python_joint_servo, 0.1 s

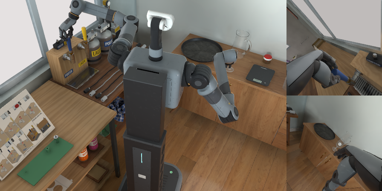R joints -1 37 -1 127 28 -84 22, 511 -325 211, 0 0 -100, 100 0 0, 96, tips 17 -13 122, 29 106 123, 6 107 125, -18 107 121. L joints 91 19 101 84 -124 -80 64, 304 656 395, 1 -1 -100, 85 -52 1, 20, tips 17 -28 123, 25 -64 124, 6 -64 124, -13 -41 62. Torso joints 721. Base. Camera -1064 -322 1395, 69 24 -68, 32 -95 -1
right.servo_j([-0.009, 0.648, -0.019, 2.217, 0.490, -1.458, 0.385])
right.gripper.move(0.096)
right.move_thumb(0.017, -0.013, 0.122)
right.move_index(0.029, 0.106, 0.123)
right.move_middle(0.006, 0.107, 0.125)
right.move_ring(-0.018, 0.107, 0.121)
left.servo_j([1.597, 0.333, 1.761, 1.466, -2.160, -1.391, 1.116])
left.gripper.move(0.020)
left.move_thumb(0.017, -0.028, 0.123)
left.move_index(0.025, -0.064, 0.124)
left.move_middle(0.006, -0.064, 0.124)
left.move_ring(-0.013, -0.041, 0.062)
torso.move(0.721)
base.move(0.000, 0.000, 0.000)

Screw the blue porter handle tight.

right.servo_j([-0.011, 0.645, -0.025, 2.215, 0.484, -1.453, 0.386])
left.servo_j([1.683, 0.255, 1.806, 1.654, -2.043, -1.105, 0.654])
left.gripper.move(0.005)
left.move_thumb(0.018, -0.046, 0.118)
left.move_index(0.024, -0.057, 0.122)
left.move_middle(0.006, -0.055, 0.121)
left.move_ring(-0.013, -0.041, 0.060)
torso.move(0.724)
